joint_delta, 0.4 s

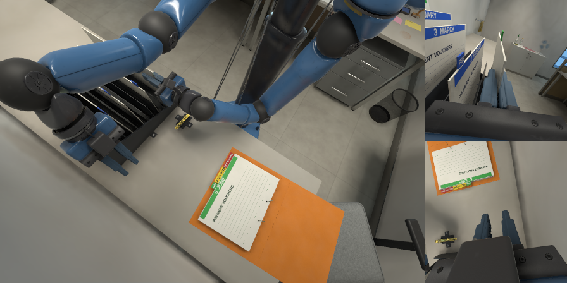R joints -15 79 37 33 -109 -73, 703 71 312, -9 51 -85, 98 18 1, 22. L joints -24 12 115 66 -65 143, 473 -163 233, 17 -98 -5, -97 -18 17, 6. Torso joints 607. Base. Camera 681 260 760, -34 -19 -92, -69 71 11

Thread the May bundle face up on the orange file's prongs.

L603446570570420484494 B500500500
